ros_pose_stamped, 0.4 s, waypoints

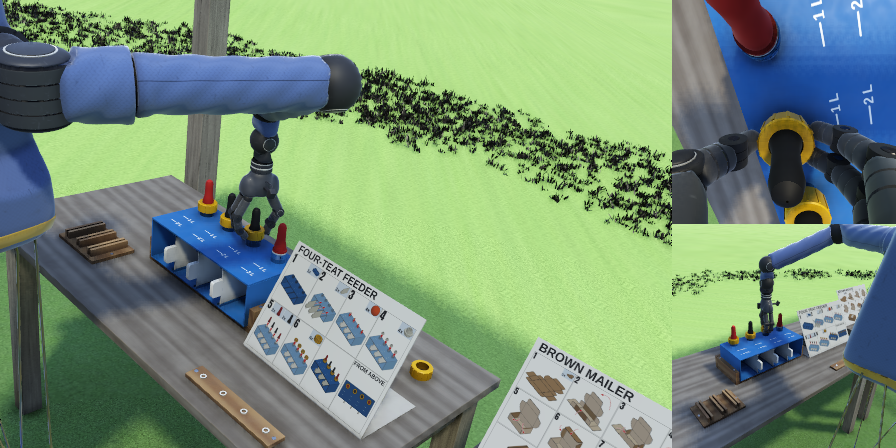R 782 -204 193, 0 0 -100, -87 49 0, 48, tips 0 -36 176, 15 36 178, -15 34 178. Base. Camera -664 -1280 1093, 79 45 -43, 55 -83 14
pose: {position: {x: 0.7818, y: -0.2044, z: 0.1934}, orientation: {x: -0.504, y: 0.863, z: 0.001, w: 0.000}}
gripper: {position: 0.0479}
thumb: {thumb_x: 0.0000, thumb_y: -0.0356, thumb_z: 0.1761}
index: {index_x: 0.0152, index_y: 0.0356, index_z: 0.1777}
middle: {middle_x: -0.0152, middle_y: 0.0341, middle_z: 0.1777}
base: {forward: 0.0000, left: 0.0000, turn_left: 0.000}

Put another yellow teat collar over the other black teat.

pose: {position: {x: 0.7818, y: -0.2058, z: 0.1906}, orientation: {x: -0.131, y: 0.991, z: 0.002, w: 0.000}}
gripper: {position: 0.0328}
thumb: {thumb_x: 0.0000, thumb_y: -0.0216, thumb_z: 0.1731}
index: {index_x: 0.0152, index_y: 0.0237, index_z: 0.1757}
middle: {middle_x: -0.0152, middle_y: 0.0229, middle_z: 0.1756}
base: {forward: 0.0000, left: -0.0001, turn_left: 0.000}
